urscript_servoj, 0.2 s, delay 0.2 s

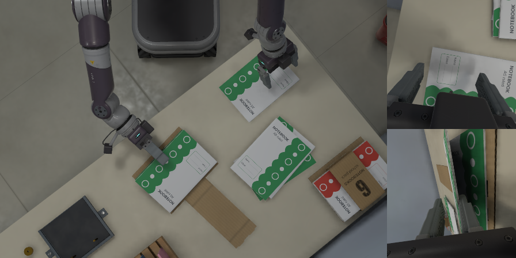R joints -2 72 7 50 -76 -43 -38, 752 -24 55, 65 67 -35, -24 -25 -94, 28. L joints 12 35 4 114 110 -12 -86, 502 331 49, 34 28 -90, 63 -78 -1, 94. Torso joints 667. Base. Camera 812 63 1362, -11 0 -99, 2 100 0
servoj([-0.0266, 1.2640, 0.1292, 0.8756, -1.3179, -0.7427, -0.6679]) # right
rq_move(180) # right
servoj([0.2146, 0.6024, 0.0664, 1.9864, 1.9187, -0.2153, -1.5040]) # left
rq_move(0) # left
set_torso([0.667])
set_base([0.000, 0.000, 0.0000])

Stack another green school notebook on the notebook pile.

servoj([-0.0342, 1.2841, 0.0875, 0.8715, -1.4366, -0.6896, -0.5555]) # right
rq_move(174) # right
servoj([0.1666, 0.6521, 0.1382, 1.8906, 1.8171, -0.2156, -1.3584]) # left
set_base([0.000, 0.000, -0.0001])
